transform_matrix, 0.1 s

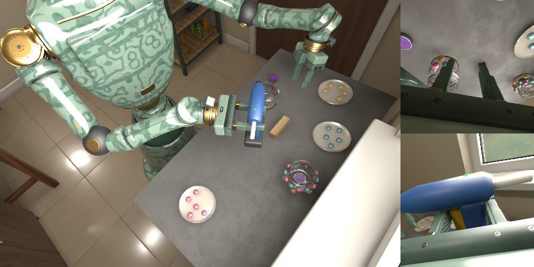R 563 174 1035, 73 68 0, 68 -73 1, 50. L 473 444 904, 8 -35 -93, 94 -27 18, 44. Base. Camera 845 -118 1625, -50 19 -84, 57 80 -16
right matrix: -0.005 0.679 0.734 0.563 0.003 -0.734 0.679 0.174 1.000 0.006 0.002 1.035; gripper: 0.050
left matrix: 0.319 0.945 0.076 0.473 0.895 -0.274 -0.352 0.444 -0.311 0.181 -0.933 0.904; gripper: 0.044
base: 0.000 0.000 0.000

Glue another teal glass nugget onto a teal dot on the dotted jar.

right matrix: -0.006 0.680 0.733 0.563 -0.001 -0.733 0.680 0.174 1.000 0.004 0.005 1.036; gripper: 0.048
left matrix: 0.489 0.849 0.200 0.512 0.872 -0.466 -0.152 0.442 -0.035 0.248 -0.968 0.903
